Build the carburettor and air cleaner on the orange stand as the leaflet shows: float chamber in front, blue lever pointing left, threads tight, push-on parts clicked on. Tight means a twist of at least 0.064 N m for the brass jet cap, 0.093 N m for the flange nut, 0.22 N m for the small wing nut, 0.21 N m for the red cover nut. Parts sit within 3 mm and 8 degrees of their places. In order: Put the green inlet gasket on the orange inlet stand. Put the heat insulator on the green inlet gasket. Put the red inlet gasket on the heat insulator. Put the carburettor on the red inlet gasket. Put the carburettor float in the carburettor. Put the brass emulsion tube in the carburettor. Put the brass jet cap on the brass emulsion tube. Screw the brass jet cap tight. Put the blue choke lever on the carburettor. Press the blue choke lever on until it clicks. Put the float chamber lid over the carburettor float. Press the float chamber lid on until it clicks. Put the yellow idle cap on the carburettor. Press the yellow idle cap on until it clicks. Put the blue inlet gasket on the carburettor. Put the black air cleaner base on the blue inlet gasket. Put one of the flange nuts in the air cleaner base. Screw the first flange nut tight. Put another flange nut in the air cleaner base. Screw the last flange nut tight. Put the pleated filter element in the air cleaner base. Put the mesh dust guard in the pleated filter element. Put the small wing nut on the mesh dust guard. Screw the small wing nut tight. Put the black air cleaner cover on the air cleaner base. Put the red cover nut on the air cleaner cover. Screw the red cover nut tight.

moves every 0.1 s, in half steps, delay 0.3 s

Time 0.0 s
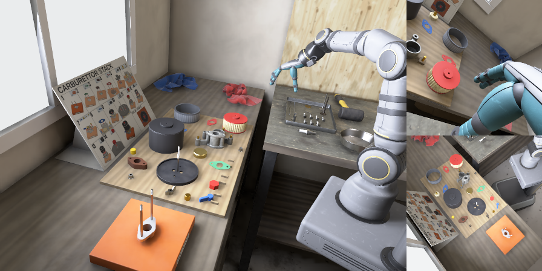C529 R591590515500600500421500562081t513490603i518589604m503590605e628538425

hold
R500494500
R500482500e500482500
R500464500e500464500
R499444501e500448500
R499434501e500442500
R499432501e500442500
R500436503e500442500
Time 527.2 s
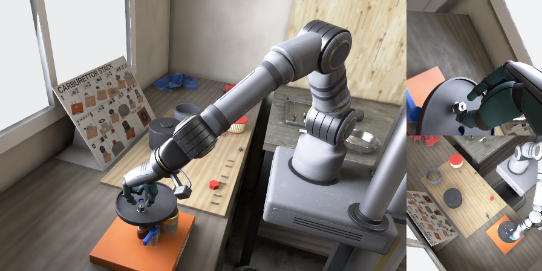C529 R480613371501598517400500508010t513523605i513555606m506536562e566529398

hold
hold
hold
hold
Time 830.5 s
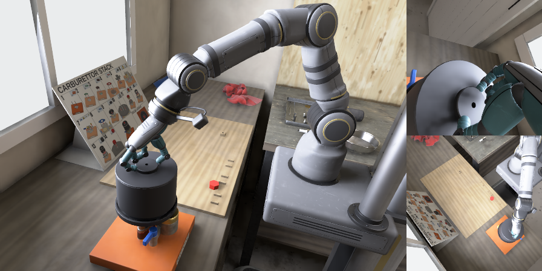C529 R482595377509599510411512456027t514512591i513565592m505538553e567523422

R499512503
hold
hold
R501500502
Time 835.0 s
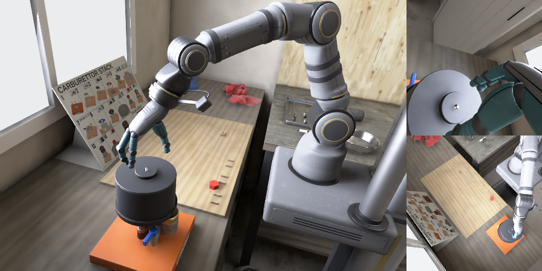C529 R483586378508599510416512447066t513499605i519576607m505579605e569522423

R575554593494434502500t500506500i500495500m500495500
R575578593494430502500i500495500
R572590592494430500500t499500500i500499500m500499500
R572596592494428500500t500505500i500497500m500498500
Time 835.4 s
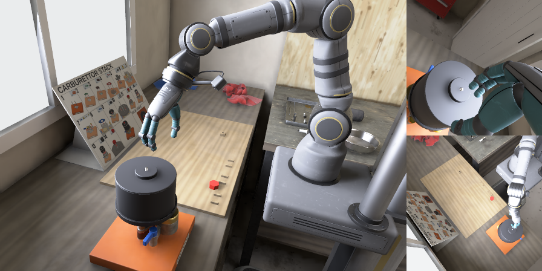C529 R491583388504600509435509425047t513510604i520571605m505568605e577518427

R572598590494428500500t500501500m500499500e482512552
R574598589496428500500t500502500m500498500e475518563
R572598590495428498500t500499500m500501500e469524570
R571596588495428498500m500501500e466530573
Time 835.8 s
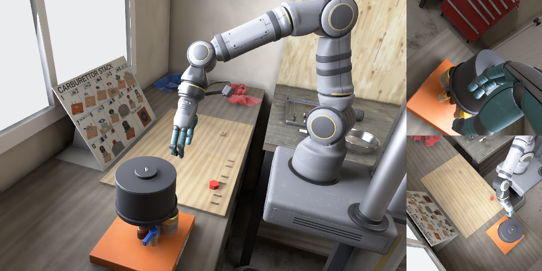C529 R502597402500600507466507406041t512514604i520567605m505566605e580518430

R570596586495430498500
R566592581495432498500
R561586575497438497500
R551578564497446497500
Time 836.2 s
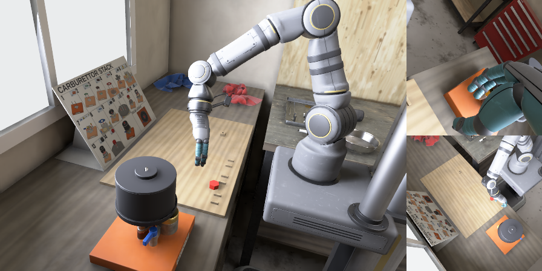C529 R512610414499600504499504400040t513514604i520566605m505566605e576521440

R543570554499454496500
R531564541499464498500
R522560528499472498500
R513556516
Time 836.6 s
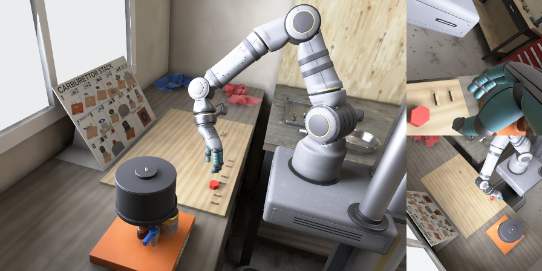C529 R523625427499600501536501407040t513513604i520566605m505566605e571527451

R507550508
R503536503
hold
hold
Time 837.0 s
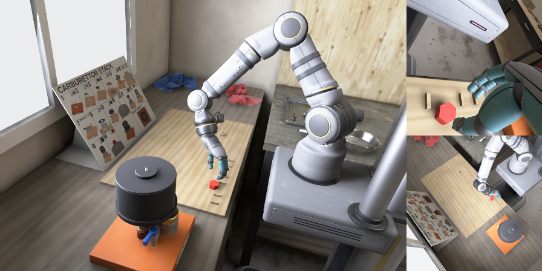C529 R526635431500600500549500413040t513513604i520566605m505566605e567532456

hold
hold
R498514501
R496530501
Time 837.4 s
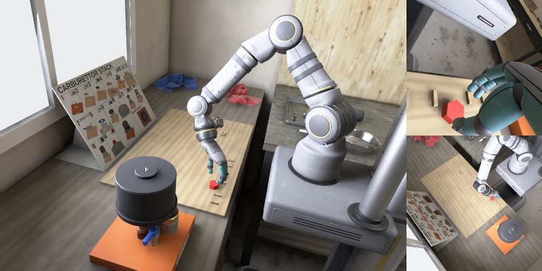C529 R527638432500600500550500413040t513513604i520566605m505566605e565535458

R496540501
R498540501
R498530501
R500522500
hold
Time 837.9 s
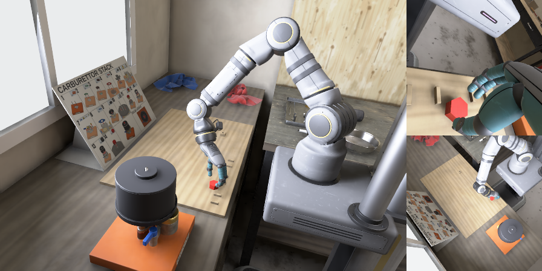C529 R526642432500600500550500413040t513513604i520566605m505566605e563537459

hold
hold
Rt500503500i500497500m500497500
Rt500505500i500495500m500495500
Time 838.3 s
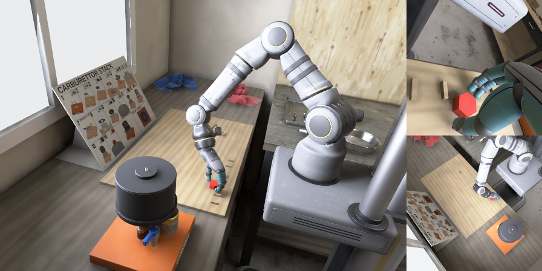C529 R526646432500600500550500413040t513513604i520566605m505566605e561540460

Rm500495500
Rt500504500i500495500m500495500
Rt500504500i500495500m500495500
Rt500504500i500495500m500495500
Rt500504500i500495500m500495500
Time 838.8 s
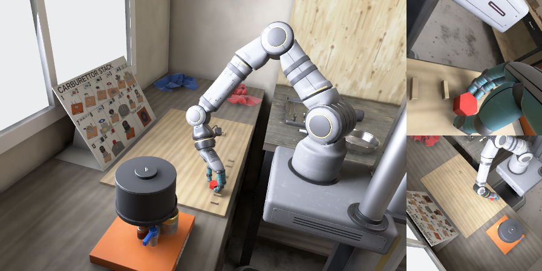C529 R526646432500600500550500413033t513517604i520562605m505562605e561540460

Rt500501500i500499500m500499500
Rt500505499i500499499m500498499
Rt501510498i500497499m500497498
Rt501512497i500495499m500495498
hold
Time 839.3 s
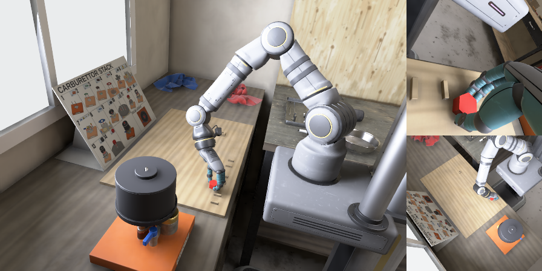C529 R526646432500600500550500413026t513519605i520557606m505557606e561540460

Ri499494499m500494498
hold
hold
R498482501500502500500
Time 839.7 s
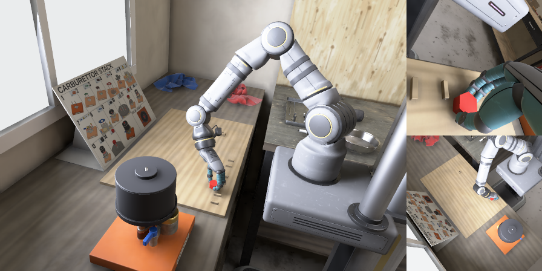C529 R526646432500600500550500413024t513521604i520557605m506557605e561540460

R497464499500504500500
R489436489500508500500
R480418476500514500500
R464402458500518500500
R452394444500522500500
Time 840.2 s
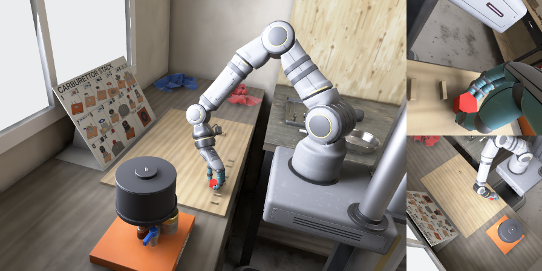C529 R526644432500600500549500413024t513521604i520557605m506557605e562539459

R443394432500526500500
R439394425499526498500
R434398420499526498500
R432400419497526499500
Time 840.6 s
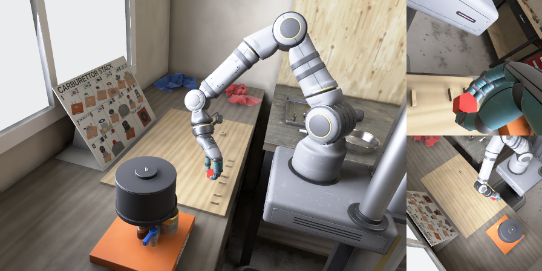C529 R522631427500600500542501409024t513521604i520557605m506557605e566532454

R429402418498526501500
R430402416498526501500
R430402416498526501500
R430402416500528500500
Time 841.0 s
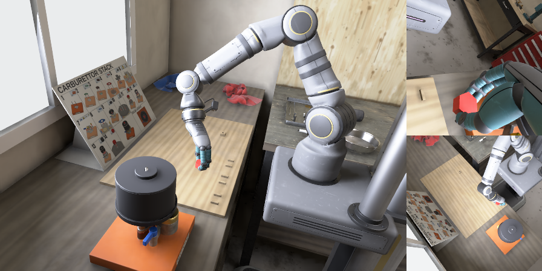C529 R512615415501600501528501404024t513521604i520557605m506557605e567527447

R430402416498528501500
R429404416500528500500
R428410414498526501500
R425422413498526501500
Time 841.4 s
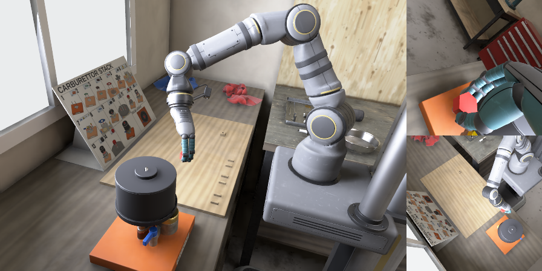C529 R501600402501600500515500401024t513521604i520557605m506557605e566526442

R429450418499524503500
R439484425499522503500
R456514448500518500500
R475532469500514500500
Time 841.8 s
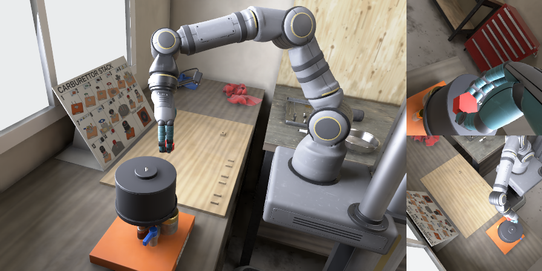C529 R490585388501600500500500400024t513521604i520557605m506557605e560528436

R489528487
hold
hold
hold
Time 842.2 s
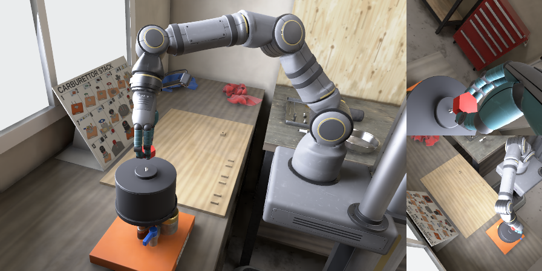C529 R482585378501600500490500401024t513521604i520557605m506557605e554532432

hold
R501500502
R501504504
R501508504
R501512504498500501500
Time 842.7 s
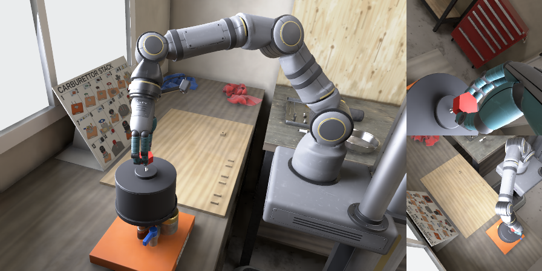C529 R481587378501600500488500401024t513521604i520557605m506557605e554532432

R503514503
R503512503
R503510503
R501508504
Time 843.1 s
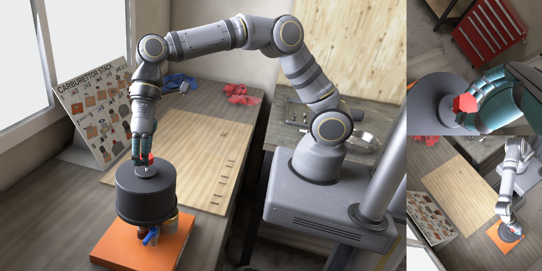C529 R481588378500600500488500401024t513521604i520557605m506557605e554532432

R501508502
R501508502
R501508502
R501508502
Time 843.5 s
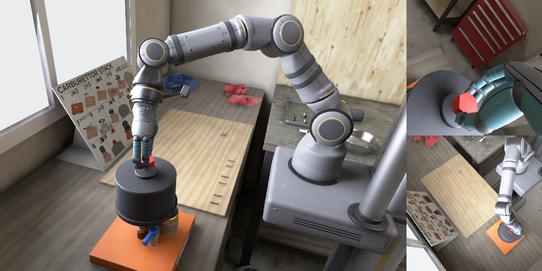C529 R482590378500600500488500401024t513521604i520557605m506557605e554532433

R499508503
R499508503
hold
hold
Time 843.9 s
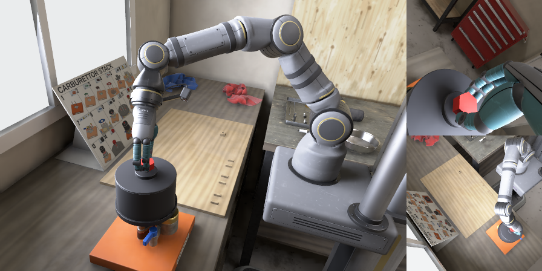C529 R482592378500600500488500401024t513521604i520557605m506557605e554532433

R501502504500520500500
R500502504500538500500
R500500504501556502500
R500502504501562502500
R500502506500566500500
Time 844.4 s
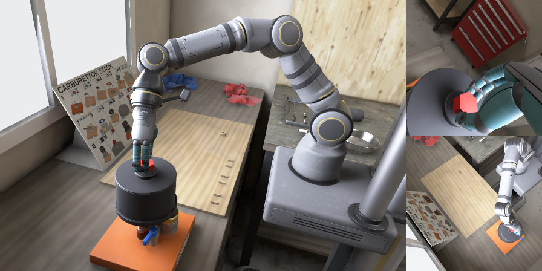C529 R481592378500600499487500401024t513521604i520557605m506557605e554532433

R500502506500566500500
R500500506500566500500
R500500506500566500500
R500500506500566500500
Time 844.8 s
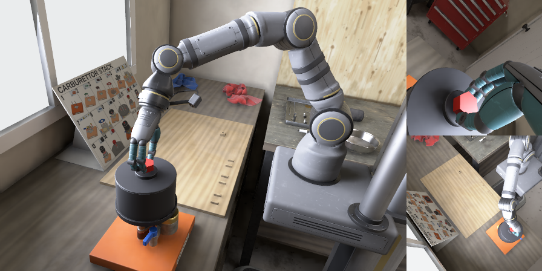C529 R481592378499600500458500409023t512521604i520557605m506557605e561527431

R502500506500566500500
R502500506500566500500t502510498
R502502506500566500500
R502502506500566500500
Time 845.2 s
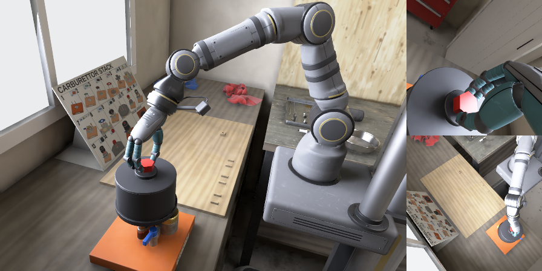C529 R481592378500600500429500430023t513521604i520557605m506557605e568522426

R502502506500566500500
R502500506500564500500
R502500506501566502500
R502500506501566502500
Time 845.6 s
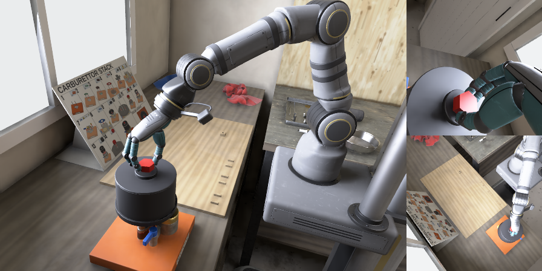C529 R482592379500600500409500458023t513521604i520557605m506557605e573520420

R502500506503566501500
R502502506502566499500
R502502506502566499500
R504500505500566500500
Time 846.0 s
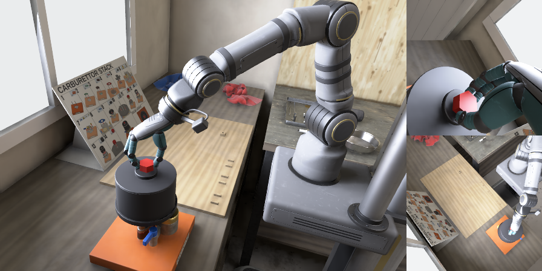C529 R482592379500600500400500491023t514521604i520557606m506557605e575520416

R503500503501566502500i499493498m499496499
R503500503501566502500
R503500503502566499500
R501500504500566500500
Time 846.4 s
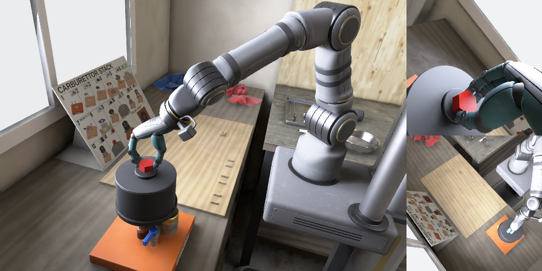C529 R482592379500600500403500526022t514522604i520557606m506555605e574521411

R501500504500566500500t500509498m500499500
R501500504500566500500
R503500503500566500500
R503500503502564499500
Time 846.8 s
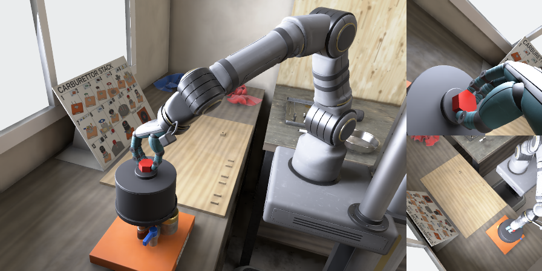C529 R483592379500600500418500558021t514522604i520557605m505554604e570524406

R503500503502562499500
R501500504502546499500m500497499
hold
hold
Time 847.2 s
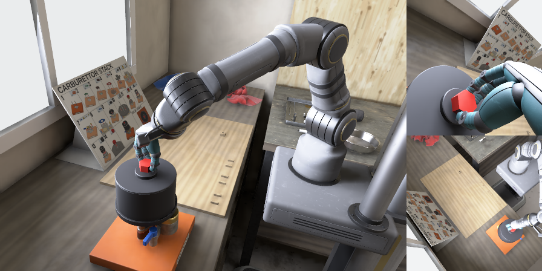C529 R483592379500600500443500582021t513522604i520557605m505554605e565528401

hold
hold
R501498502
hold
